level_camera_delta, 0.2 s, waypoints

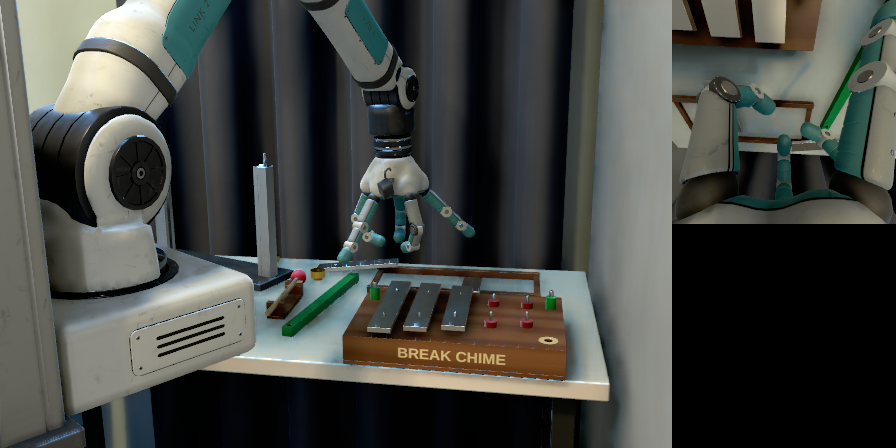R 89 360 1245, 4 100 0, -42 1 91, 42, tips 0 -29 133, 111 -36 131, 17 23 133, -17 23 133, -113 -36 129. Base. Camera 448, -1 25 97, 100 2 0

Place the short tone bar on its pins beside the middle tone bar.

R481511552502529498500t500500500i502499498m500500500r500500500l500500501 B500500500
